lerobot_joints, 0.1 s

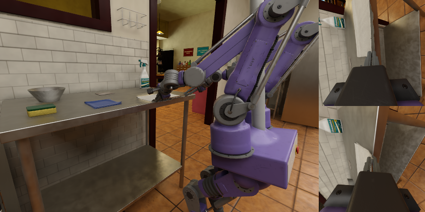R joints -14 -34 116 -10 25 105, 332 -97 922, 81 14 -57, -57 0 -82, 6. L joints 26 -25 123 60 53 -151, 333 183 922, 76 -37 -53, -58 0 -82, 2. Torso joints 236. Camera -283 774 1102, 69 -68 -25, -70 -71 2
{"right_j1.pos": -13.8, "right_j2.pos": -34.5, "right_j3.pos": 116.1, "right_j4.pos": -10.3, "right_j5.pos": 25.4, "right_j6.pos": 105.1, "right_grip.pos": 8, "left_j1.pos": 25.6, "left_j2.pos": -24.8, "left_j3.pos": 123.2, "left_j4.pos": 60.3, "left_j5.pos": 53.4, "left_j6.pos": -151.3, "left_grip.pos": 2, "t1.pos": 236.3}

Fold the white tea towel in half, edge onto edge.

{"right_j1.pos": -14.0, "right_j2.pos": -35.6, "right_j3.pos": 115.5, "right_j4.pos": -10.7, "right_j5.pos": 25.4, "right_j6.pos": 105.5, "right_grip.pos": 7, "left_j1.pos": 26.0, "left_j2.pos": -25.6, "left_j3.pos": 123.0, "left_j4.pos": 60.5, "left_j5.pos": 53.8, "left_j6.pos": -151.5, "left_grip.pos": 0, "t1.pos": 236.3}
